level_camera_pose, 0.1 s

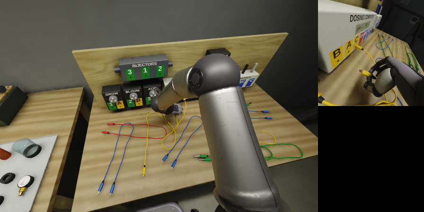R 78 539 451, -10 90 43, 99 6 10, 1, tips 12 29 90, 16 47 92, 6 38 52, -9 36 47. Base. Head -12 48. Camera 601, 0 74 67, 100 0 0
R520635363490590543599506510001t500500500i500500500m500500500r500500500 B500500500 E500500

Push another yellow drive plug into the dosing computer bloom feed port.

R518636371489594534599507513000t504521486i505478481
